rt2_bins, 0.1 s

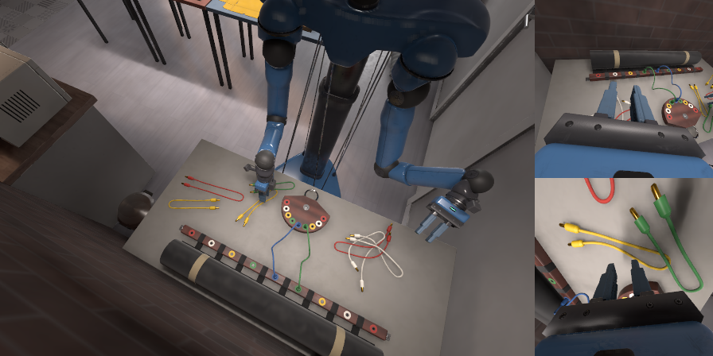R 430 -115 64, 28 10 -95, -96 -3 -29, 27. L 411 445 306, 85 -31 -42, -34 -94 0, 27. Base. Camera 772 80 1080, -38 -20 -90, -43 90 -1

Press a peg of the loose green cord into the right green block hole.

0 121 122 127 107 129 135 181 128 128 128 128 128 128 183 128 128 128
